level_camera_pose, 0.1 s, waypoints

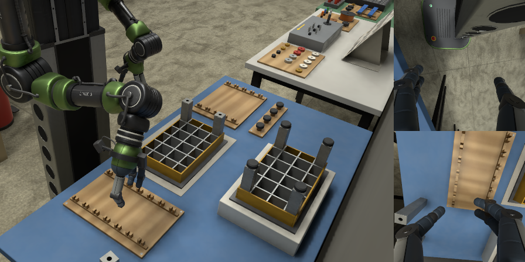R -105 662 624, 0 100 2, 32 -2 95, 54, tips 0 -36 145, 12 35 147, -12 35 146. L -183 744 1244, -7 99 7, -69 -10 72, 126, tips 0 75 145, 12 -74 147, -12 -74 147. Base. Camera 822, 6 60 80, 100 -9 0
R474666406500600502532498595054t500500500i500500500m500500500 L454686561493599507431490572126t500500500i500500500m500500500 B500500500

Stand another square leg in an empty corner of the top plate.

R471666388500600501550499587053m500500501
